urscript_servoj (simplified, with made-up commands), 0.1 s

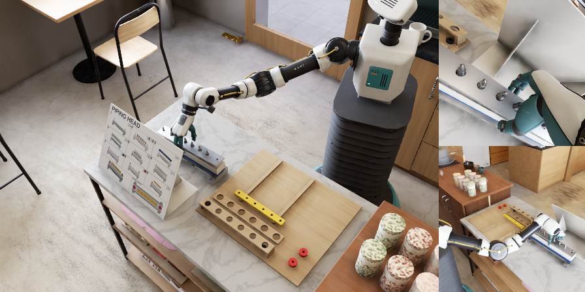R joints 48 54 59 50 -74 -9, 530 -656 902, 2 6 -100, 97 -26 0, 60, tips 15 8 125, 24 83 126, 7 83 126, -10 42 57, -22 41 52. Torso joints 264. Base. Camera 1547 27 2160, -61 -32 -73, -41 91 -6
servoj([0.8329, 0.9395, 1.0354, 0.8653, -1.2970, -0.1637])
rq_move(96)
set_thumb([0.015, 0.008, 0.125])
set_index([0.024, 0.083, 0.126])
set_middle([0.007, 0.083, 0.126])
set_ring([-0.010, 0.042, 0.057])
set_little([-0.022, 0.041, 0.052])
set_torso([0.264])
set_base([0.000, 0.000, 0.0000])

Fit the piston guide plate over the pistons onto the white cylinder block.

servoj([0.8293, 0.9429, 1.0409, 0.8685, -1.2983, -0.1604])
rq_move(87)
set_thumb([0.015, 0.008, 0.124])
set_index([0.024, 0.086, 0.125])
set_middle([0.007, 0.086, 0.125])
set_ring([-0.010, 0.040, 0.063])
set_little([-0.021, 0.039, 0.057])
set_base([0.000, 0.000, -0.0001])
